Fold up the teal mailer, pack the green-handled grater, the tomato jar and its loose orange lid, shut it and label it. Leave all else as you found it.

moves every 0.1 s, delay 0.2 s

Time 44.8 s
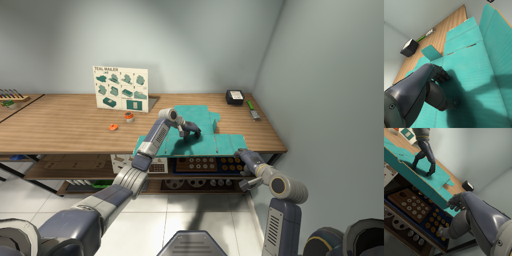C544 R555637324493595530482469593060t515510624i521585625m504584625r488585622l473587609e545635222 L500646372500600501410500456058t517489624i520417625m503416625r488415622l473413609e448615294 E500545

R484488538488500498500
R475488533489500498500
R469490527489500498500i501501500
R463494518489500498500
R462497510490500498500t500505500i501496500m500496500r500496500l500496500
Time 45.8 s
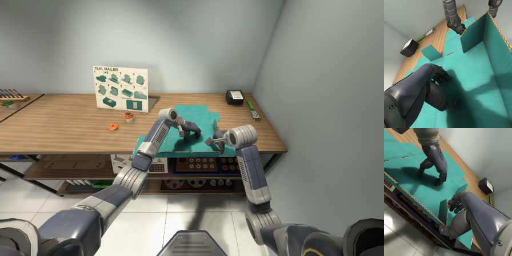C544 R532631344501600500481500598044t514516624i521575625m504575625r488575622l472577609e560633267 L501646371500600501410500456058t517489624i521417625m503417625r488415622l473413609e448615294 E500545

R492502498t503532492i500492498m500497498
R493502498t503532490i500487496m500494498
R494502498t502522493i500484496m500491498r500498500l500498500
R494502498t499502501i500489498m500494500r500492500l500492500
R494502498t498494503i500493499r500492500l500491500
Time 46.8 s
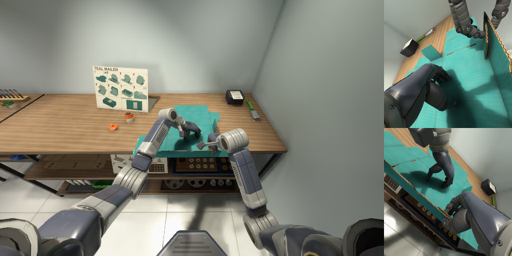C544 R526633342500600500481500598012t514534622i521558623m504563623r488563622l472564610e558634266 L500646372500600501410500456058t517489624i521417625m503417625r488415622l473413609e448615294 E500545

R517495507t499499499i500504500m500505500r500506500l500506500
R522496507t499498499i500504500m500505500r500506500l500506500
R525496506t499485501i500515501m500513501r500511500l500513500
R516498503t499476502i500523501m500516502r500515500l501513500
Rt499473501i500519501m500514501
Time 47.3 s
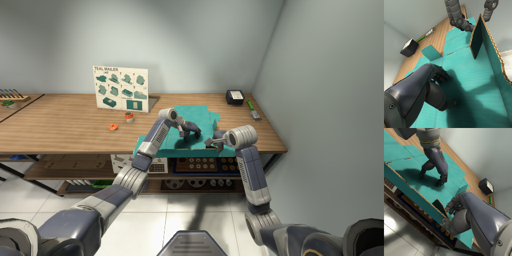C544 R534630344500600500481500598019t516531622i521564624m504567623r488570622l472572610e560633267 L501646371500600501410500456058t517489624i521417625m503417625r488415622l473413609e448615294 E500545

Rt500486501i500509501l500505499
Rt500498500i500501500m500503500
hold
R503501499l500501500
R516502496e506501494
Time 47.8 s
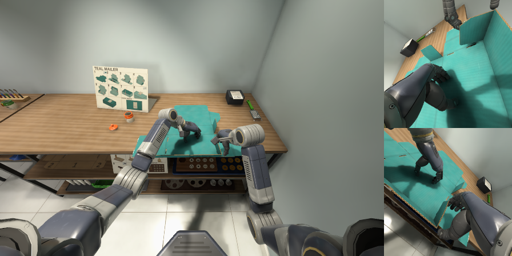C544 R538630345500600500481500598063t515506624i521585625m504584625r488585622l473586609e561633268 L501646371500600501410500456058t517489624i521417625m503417625r488415622l473413609e448615294 E500545

R528502494501499500500
R526502495506495502500
R520502497510491503500
R517502498512490504500
R516503498513490504500
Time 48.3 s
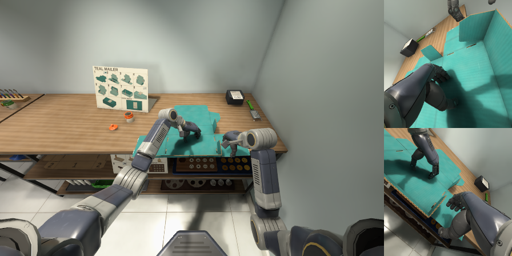C544 R547631343498600504477496597060t515509624i521585625m504584625r488585622l472587609e563634262 L500646371500600501410500456058t517489624i521417625m503417625r488415622l473413609e448615294 E500545

R516503498513490504500
R517503498513490505500
R520505498513491506500
R522508498512491506500
R523511498512491507500
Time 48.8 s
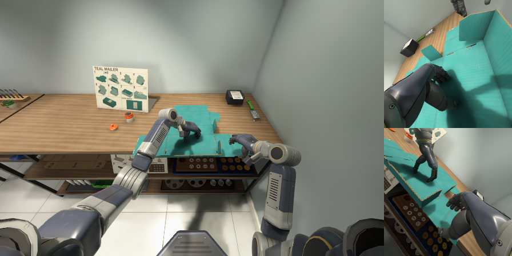C544 R556632342487596527461470587060t515509624i521585625m504584625r488585622l472587609e560637249 L500646372500600501410500456058t517489624i521417625m503417625r488415622l473413609e448615294 E500545

R524512499512491508500
R524512499512491508500
R524511499512491507500
R524512499512491507500
R520514501511492507500
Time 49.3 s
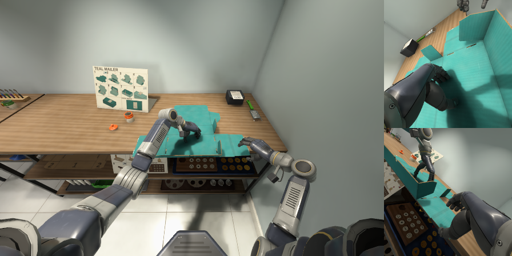C544 R568637342468584544454446570060t515509624i521585625m504584625r488585622l472587609e559638246 L500646372500600501410500456058t517489624i521417625m503417625r488415622l473413609e448615294 E500545

R504519512507495505500
R487520522503498502500
R479504525501499500500
R480483523500499499500
R484466516497498497500
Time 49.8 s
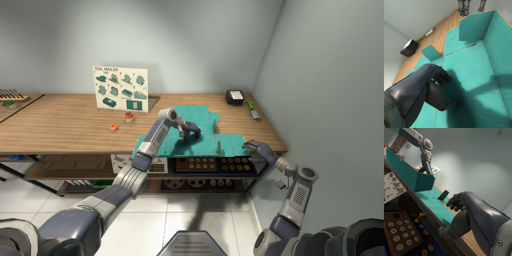C544 R572645348454572552453430554060t515509624i521585625m504584625r488585622l472587609e563637252 L500646371500600501410500456058t517489624i521417625m503417625r488415622l473413609e447615294 E500545

R486459509495496495500
R482458507495495495500
R477460507495494495500t499503501
R471463505495494494500
R466468502494494494500
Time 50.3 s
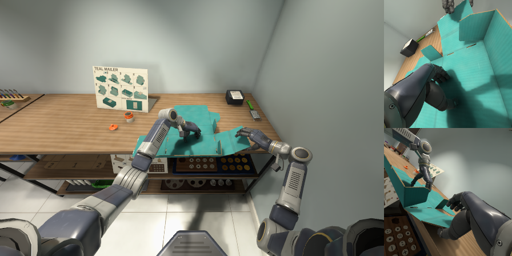C544 R562627355456578544445437555062t515507624i521585625m504584625r488585622l472587609e569634261 L500646372500600501410500456058t517489624i521417625m503417625r488415622l473413609e447615294 E500545

R461473501494494495500t500502500
R457478500495494495500e505492517
R455484500496495494500
R453490500496495494500t501502500
R451497500495494494500
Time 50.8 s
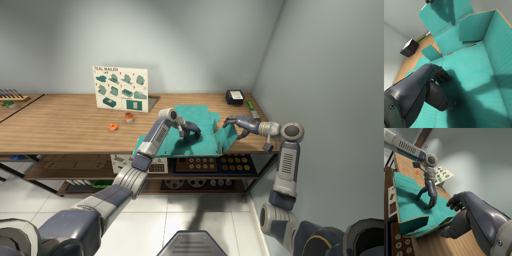C544 R542612355460586531432450554060t514509625i521585625m504584625r488585622l472587609e572629271 L500646371500600501410500456058t517490624i521417625m503417625r488415622l473413609e447615294 E500545

R459501499495494494500
R490496493495495493500
R520490486495497491500t502502500
R533487483494497491500
R531488485494497492500
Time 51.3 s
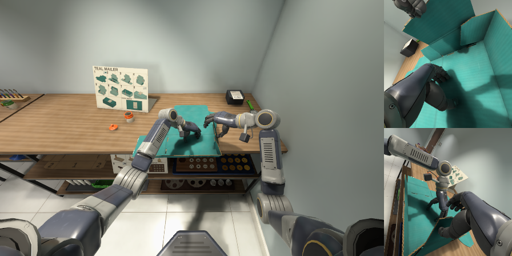C544 R526610353469593520422463551060t514510625i521585625m504584625r488585622l472587609e571626278 L501646371500600501410500456058t517489624i521417625m503417625r488415622l473413609e448615294 E500545

R518493492496498495500
Rt500499500
R500500500t499499500
hold
R495501502t499494500i500504500m500505500r500504500l501501500 L496510497
